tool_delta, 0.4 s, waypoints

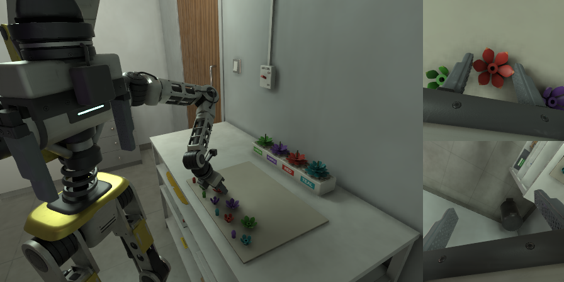R -152 133 247, 0 100 0, 38 0 92, 110. L 4 551 760, 39 84 38, 69 0 -72, 57. Base. Camera 583, -2 41 91, 100 5 0

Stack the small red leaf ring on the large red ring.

L514505500499500501495 B500500500
